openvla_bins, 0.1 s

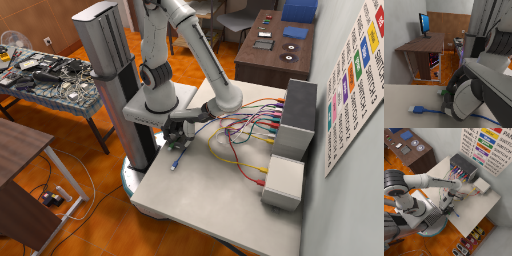R -74 68 887, -32 86 39, -77 -48 42, 0, tips 25 52 155, 27 81 157, 9 61 96, -14 57 86, -30 57 78. Base. Camera 698, -5 -68 -73

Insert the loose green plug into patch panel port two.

128 125 124 128 128 128 0 128 128 128 128 128 128 128 128 127 128 128 127 128 128 128 128 128 128
